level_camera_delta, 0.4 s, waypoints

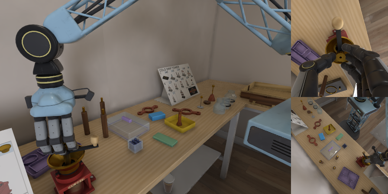R -246 281 392, 0 100 -1, 26 -1 -97, 23, tips 0 -21 176, 30 14 177, 0 25 179, -30 16 177. Camera 467, 0 34 94, 100 1 0

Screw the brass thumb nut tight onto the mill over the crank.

R502499499500588500485t500506498m500489497r500500500
